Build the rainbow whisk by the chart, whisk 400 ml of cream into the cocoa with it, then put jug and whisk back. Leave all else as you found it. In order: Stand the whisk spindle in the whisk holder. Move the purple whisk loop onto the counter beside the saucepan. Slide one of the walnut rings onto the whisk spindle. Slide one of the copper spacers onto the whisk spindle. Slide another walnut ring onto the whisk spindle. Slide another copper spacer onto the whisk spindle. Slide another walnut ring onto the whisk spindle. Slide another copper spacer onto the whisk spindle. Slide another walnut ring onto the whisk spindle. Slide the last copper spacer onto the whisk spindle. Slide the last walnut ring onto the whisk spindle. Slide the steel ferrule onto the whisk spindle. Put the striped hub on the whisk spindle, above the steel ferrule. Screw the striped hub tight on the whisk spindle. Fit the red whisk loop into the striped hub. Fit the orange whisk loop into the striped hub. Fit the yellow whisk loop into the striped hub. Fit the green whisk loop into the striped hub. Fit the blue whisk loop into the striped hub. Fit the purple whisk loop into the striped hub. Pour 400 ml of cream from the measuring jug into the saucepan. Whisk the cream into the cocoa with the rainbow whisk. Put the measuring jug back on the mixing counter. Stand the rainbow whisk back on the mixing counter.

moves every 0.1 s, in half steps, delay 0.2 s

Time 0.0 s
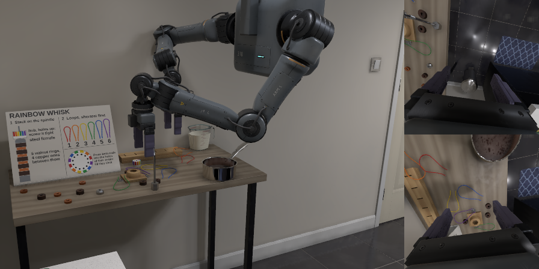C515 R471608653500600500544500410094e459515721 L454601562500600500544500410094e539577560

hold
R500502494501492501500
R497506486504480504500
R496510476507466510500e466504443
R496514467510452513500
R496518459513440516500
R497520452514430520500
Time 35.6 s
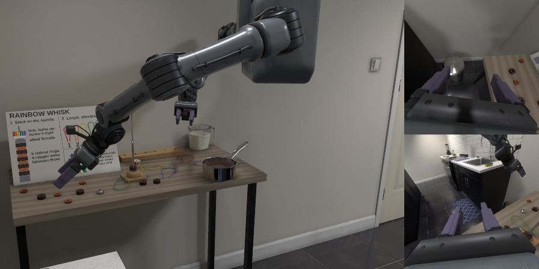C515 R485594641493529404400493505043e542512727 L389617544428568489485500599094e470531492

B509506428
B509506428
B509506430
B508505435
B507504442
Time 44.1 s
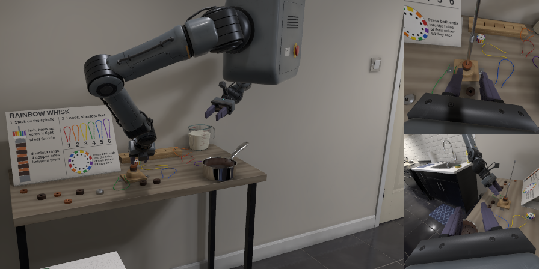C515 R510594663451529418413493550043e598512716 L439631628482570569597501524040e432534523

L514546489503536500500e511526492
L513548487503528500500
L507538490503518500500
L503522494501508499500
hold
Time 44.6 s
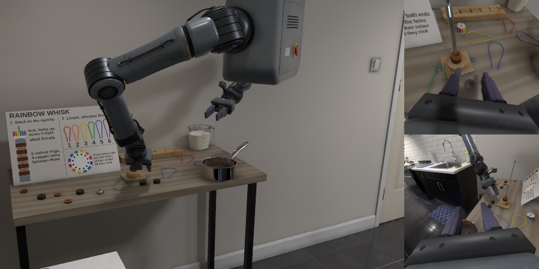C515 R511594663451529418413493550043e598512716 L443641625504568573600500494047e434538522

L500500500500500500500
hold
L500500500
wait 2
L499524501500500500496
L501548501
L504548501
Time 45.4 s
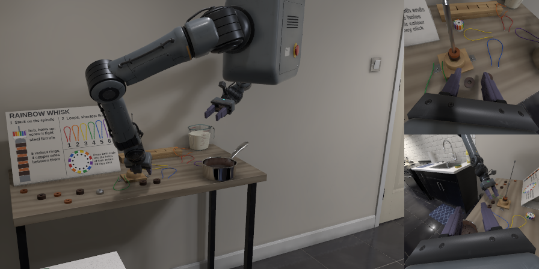C515 R511594663451529418413493550043e598512716 L443642625505568573600500493047e435540523

L501534501500500500460
L497518500500500500460
L500504500500500500471
hold
L499496499
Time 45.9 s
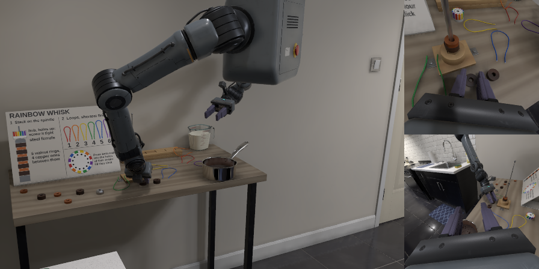C515 R511594663451529418413493550043e598512716 L444652625505568573600500493026e438546526

L497466497
L493430496500502500500
L480408489500506500500
L470398481500510500500
L465394479500512500500e476414459
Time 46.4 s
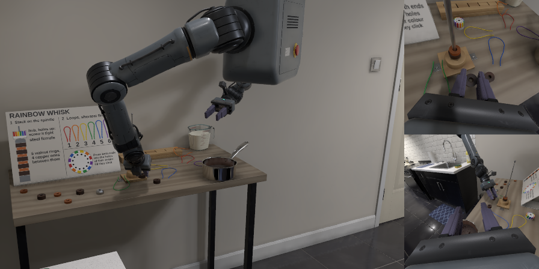C515 R511594663451529418413493550043e598512716 L441639623506568573600500492026e433536520

L463394480499514499500e482414462
L468392490499514499500e487422470
L473392504501514499500e492426477
L479392521501514499500e493432496
L484392532499514499500e493438510
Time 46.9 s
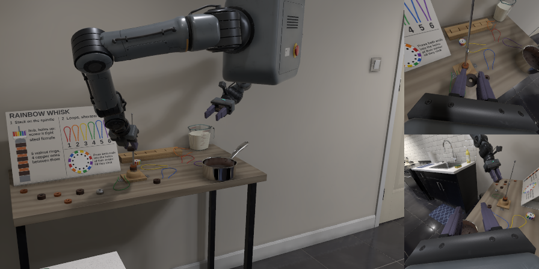C515 R511594663451529418413493550043e598512716 L432609620515568572598500480026e429514510

L490398541500512500500e493440518
L494408542500512500500e496450524
L497428534500510500500e497460520
L497450523500506500500e500476517
L497476511
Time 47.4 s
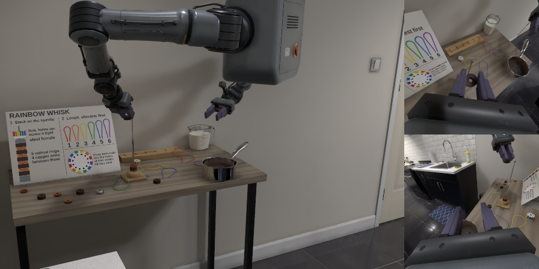C515 R511594663451529418413493550043e598512716 L430583630523568570595500469026e428499515

L500494503
hold
hold
L506502520
L513504538
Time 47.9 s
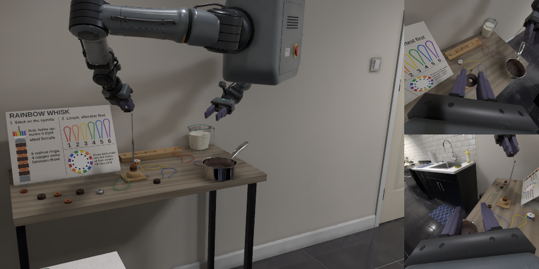C515 R511594663451529418413493550043e598512716 L430579631524568569595500468026e428498516

L514506540
L510510530
L504518516
L503524506
L501534499
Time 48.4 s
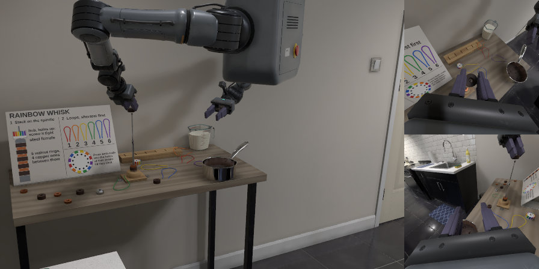C515 R511594663451529418413493550043e598512716 L432582640524568569595500468026e427500524

L499546499
L500568500
L500586500
L501590499500500500500
L501584499e506546525
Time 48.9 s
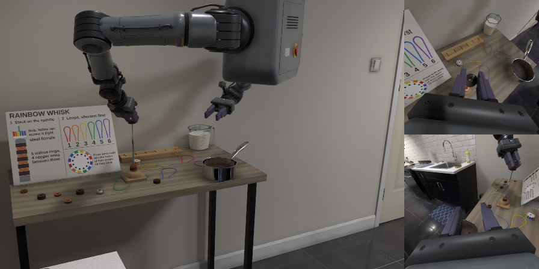C515 R511594663451529418413493550043e598512716 L432598640524568569595500468026e427510527

L500570500
L500558500
L499564499
L499576499
L500580500
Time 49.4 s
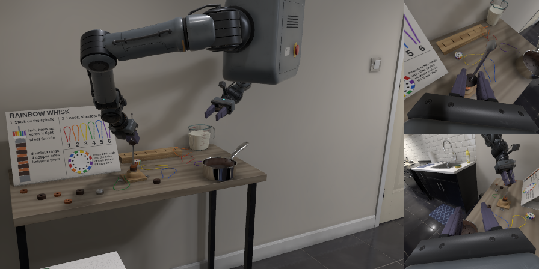C515 R511594663451529418413493550043e598512716 L432618639524568569595500468026e429522533

L501578499
L500560500
L500538500500500500517
L499516499
L500504500
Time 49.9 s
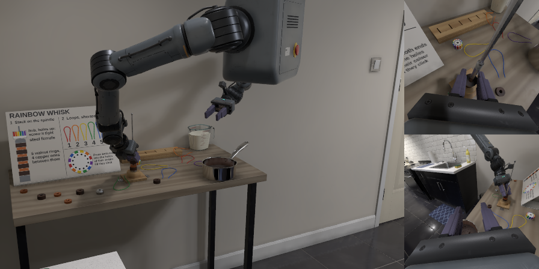C515 R511594663451529418413493550043e598512716 L432636639524568569595500467026e433535539

L500502500
hold
hold
L497498494
L487494467
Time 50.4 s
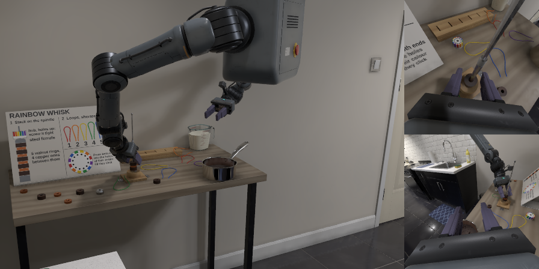C515 R511594663451529418413493550043e598512716 L433637639524568569595500467043e434535539

L475490435500498500500
L455494415500490500500
L437502411500484500500
L428508413500480500500
L423512416500476500500
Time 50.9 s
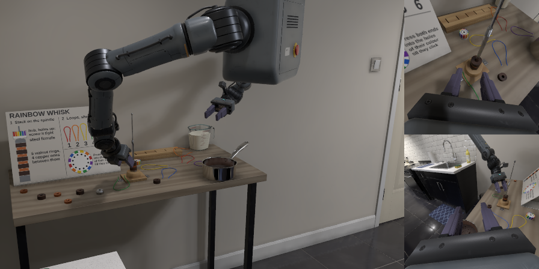C515 R511594663451529418413493550043e598512716 L423636622519568571597500474043e431532525

L418514415500472500500
L417514416500472500500e509502452
L417514416500474500500e509504460
L418512418500474500500e511508463
L423512419500474500500e513510468
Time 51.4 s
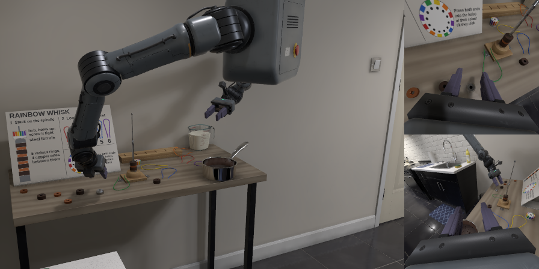C515 R511594663451529418413493550043e598512716 L400639599501568573600500499043e433533510

L428512425500476500500e511512475
L444510440500480500500e509510483
L463506460500486500500
L482504482
L494502494
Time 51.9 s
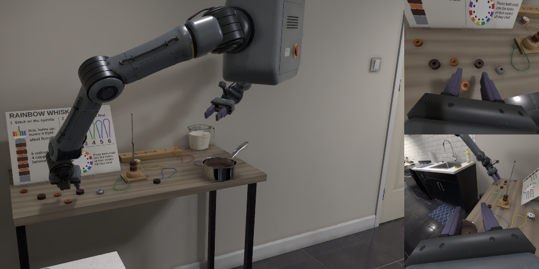C515 R511594663451529418413493550043e598512716 L383642581487568572598499519043e436535504

hold
hold
L501524499500500503497
L503546500
L506548503
L501534501500498500500
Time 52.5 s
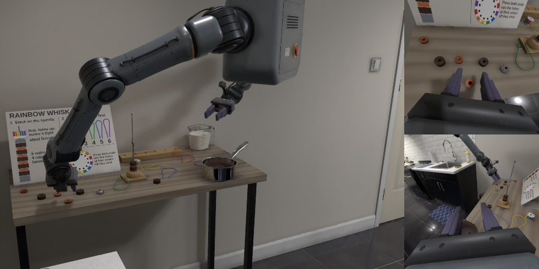C515 R510594663451529418413493550043e598512716 L382646580486568572598500519043e437540507

L499518499
L499506499500500500460
hold
hold
hold
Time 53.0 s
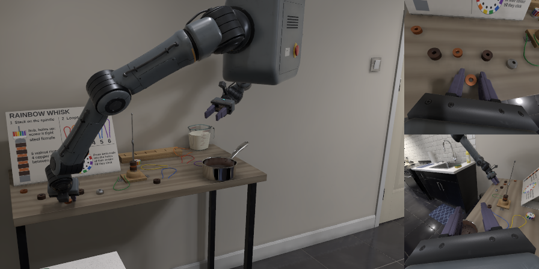C515 R511594663451529418413493550043e598512716 L383652580486568572598500519024e439544510

L501496501
L503466503
L507434510500504500500
L522418528500514500500
L541416550500522500500
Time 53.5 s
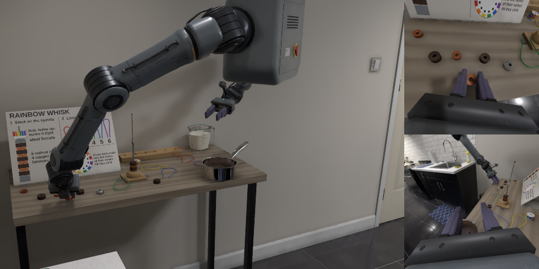C515 R511594663451529418413493550043e598512716 L384644581486568572598501519023e437538505

L553418562499526499500
L556422565499528499500
L556424565500528500500
L558424567501530499500e487460513
L558422567501530499500e487460518
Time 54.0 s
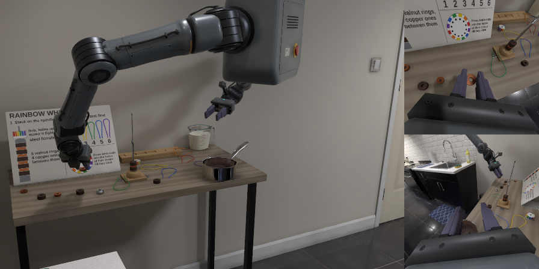C515 R511594663451529418413493550043e598512716 L397622597503569573600501496023e432521503

L558422567499528499500e486462525
L556422565499528499500e487458530
L558424564500530500500
L556424565500530500500
L555424564500528500500
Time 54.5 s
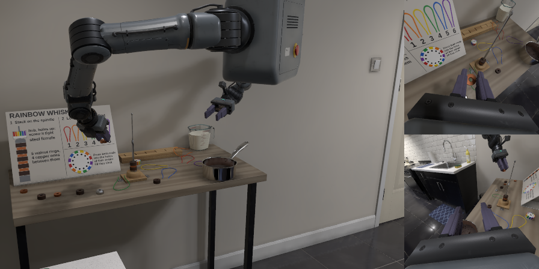C515 R511594663451529418413493550043e598512716 L413601615523569569595501468023e429510510

L552426561501526499500
L549432555501524499500
L539448543500520500500
L525466528500514500500
L513484513
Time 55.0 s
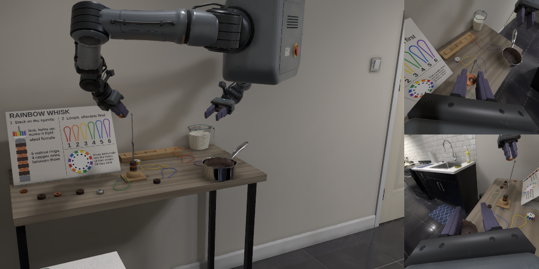C515 R511594663451529418413493550043e598512716 L427582630538568562585501447023e427500522

hold
hold
L499500501
L501500504
L511500520
L522500534499500499500
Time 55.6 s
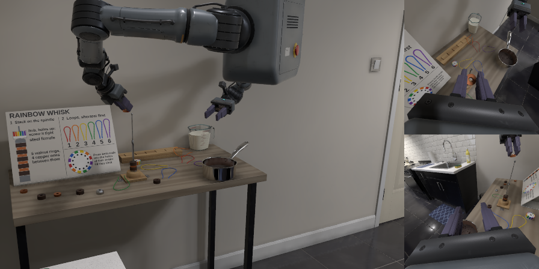C515 R511594663451529418413493550043e598512716 L429580632540568561583500445023e427499523

L521506533
L513512521
L506522509
L501532501
L499548499
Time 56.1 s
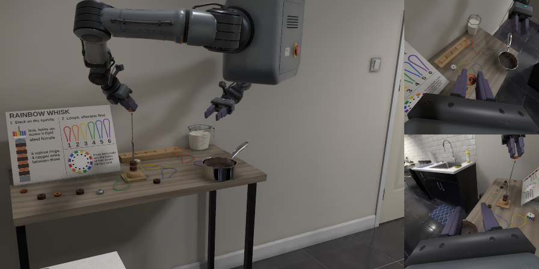C515 R511594663451529418413493550043e598512716 L433582639541568561583500445023e427501529

L500564500
L500584500
L501596499
L501588499
L500572500
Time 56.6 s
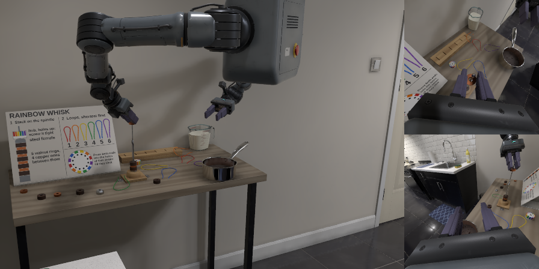C515 R511594663451529418413493550043e598512716 L433600639541568560583499444023e427513534

L499566499
L499568499
L500578500
L500582500
L501564499
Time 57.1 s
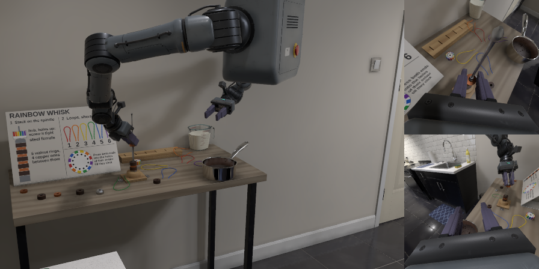C515 R511594663451529418413493550043e598512716 L433621639541568561583499444023e431526541

L501542499499500501517
L499520499
L500506500500500500500
hold
L496498496
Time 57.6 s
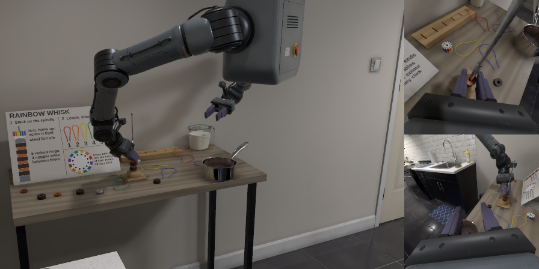C515 R511594663451529418413493550043e598512716 L433633639541569560583499444036e434533544

L482494473
L473492445
L499502425500508500500
L539512422500516500507
L577524444500520500500
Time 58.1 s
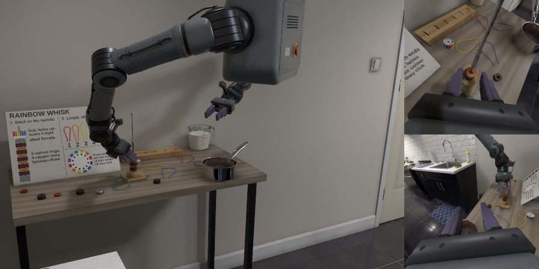C515 R510594663451529418413493550043e598512716 L429632630541569560583500444040e431531537

L593530472500522500500
L595532510500522500500
L582526540499520499500
L559520543499514499500
L538514530500510500500
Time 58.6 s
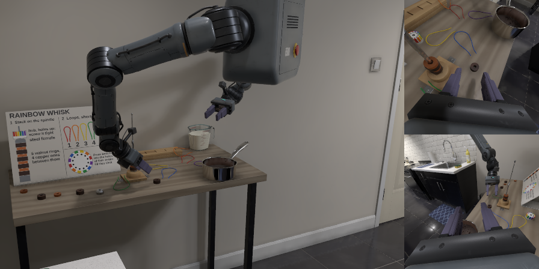C515 R511594663451529418413493550043e598512716 L451640622552569551570500429047e433533539

L517506511
L504500504
hold
hold
L499524501501500499496
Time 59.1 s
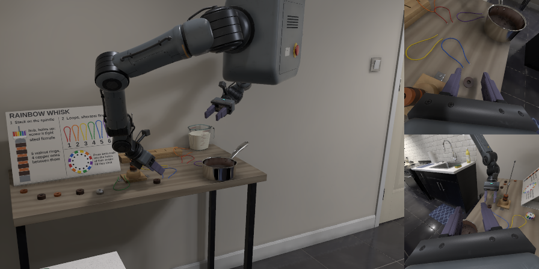C515 R511594663451529418413493550043e598512716 L458642628555569548566500425047e434535544

L500548503
L504548501
L501534501500498500460
L497518500500498500460
L499506499500500500471
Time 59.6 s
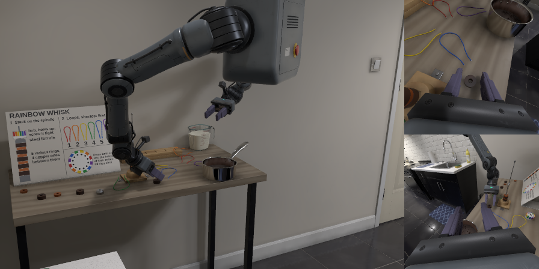C515 R511594663451529418413493550043e598512716 L459650629556568548566500425036e439542547

hold
L499498499
L496468496
L490434490
L473414473
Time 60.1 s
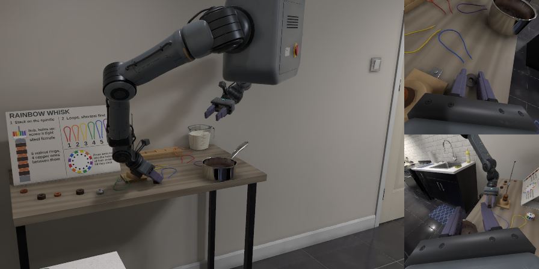C515 R511594663451529418413493550043e598512716 L458649628555568548566499425026e437540546

L462410456
L454412445
L449414443
L449410454
L449406469
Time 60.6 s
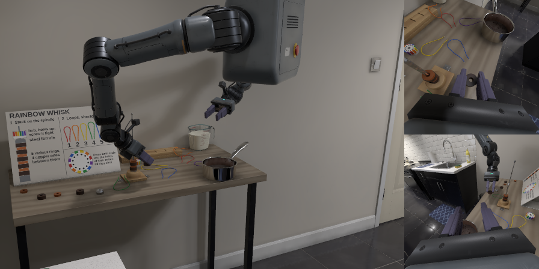C515 R511594663451529418413493550043e598512716 L447625616555568549566500425026e428520530

L449404494
L452402520
L457406545
L463412562
L469418568
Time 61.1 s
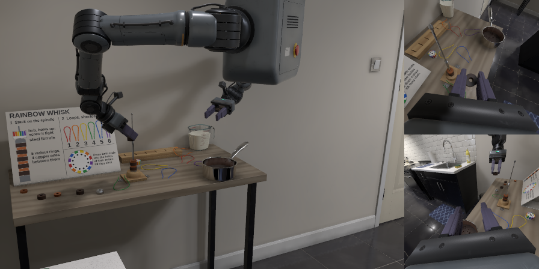C515 R511594663451529418413493550043e598512716 L434598617555568548566499425026e427504526

L471426565
L479444549
L484462532
L493482516
hold
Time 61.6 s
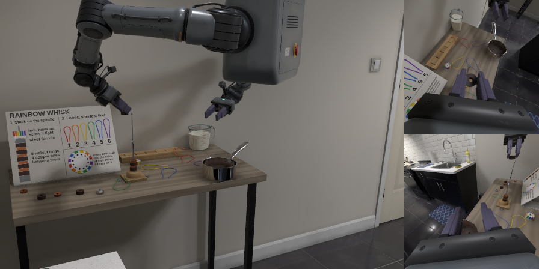C515 R511594663451529418413493550043e598512716 L427580632555568548566499425026e427497536

L500500500
hold
L503500503
L517500514501500501500
L531502526
L532506527
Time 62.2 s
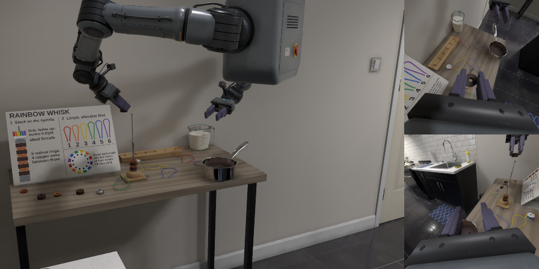C515 R511594663451529418413493550043e598512716 L427580633555568548566500425026e427497537

L523512520
L513520510
L503528503
L500540500
L499556499499500501500
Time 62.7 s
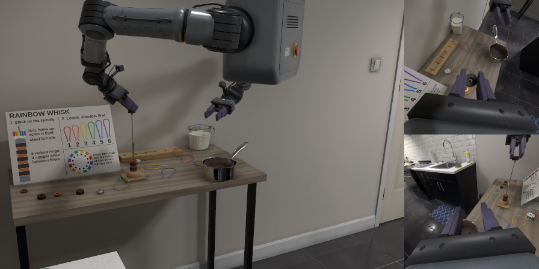C515 R511594663451529418413493550043e598512716 L434583639555568549566500425026e428500540

L500578500
L500596500
L500592500
L500578500
L499566501
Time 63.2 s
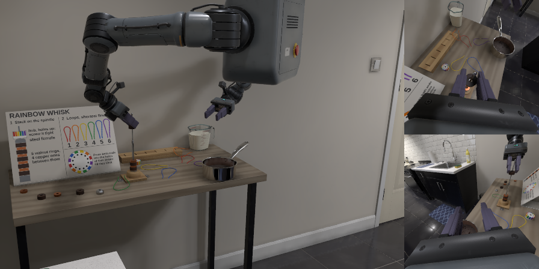C515 R511594663451529418413493550043e598512716 L434603639555568548566500425026e429513546

L497564500
L500572500
L500578500
L500564500
L500542500501500501517
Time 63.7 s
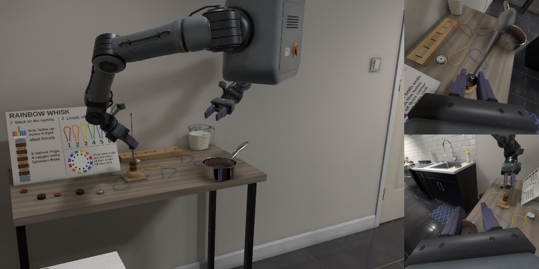C515 R511594663451529418413493550043e598512716 L433623639555568548566500425026e434527553

L499520499
L499506499
hold
hold
L500502500
